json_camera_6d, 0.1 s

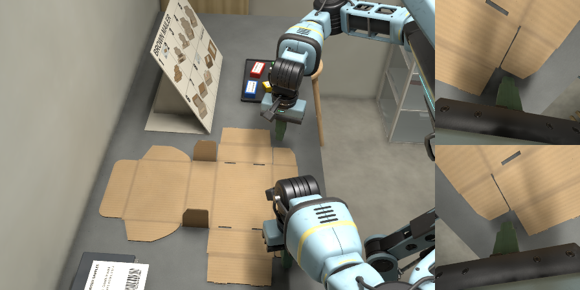R 174 -27 1333, 0 72 70, -94 -23 24, 0. L 151 254 1047, 0 76 65, 98 -11 14, 0. Base. Camera 901, 1 -74 -67
{"right": {"position": [0.174, -0.027, 1.333], "rotation": [-0.328, 0.660, -0.675, -0.945, -0.227, 0.236], "gripper": 0.000}, "left": {"position": [0.151, 0.254, 1.047], "rotation": [-0.181, -0.635, 0.751, 0.983, -0.115, 0.140], "gripper": 0.000}, "base": [0.000, 0.000, 0.000]}

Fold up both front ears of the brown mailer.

{"right": {"position": [0.178, -0.010, 1.343], "rotation": [-0.326, 0.661, -0.676, -0.945, -0.224, 0.237], "gripper": 0.000}, "left": {"position": [0.151, 0.255, 1.050], "rotation": [-0.181, -0.636, 0.750, 0.984, -0.115, 0.140], "gripper": 0.000}, "base": [0.000, 0.000, 0.000]}
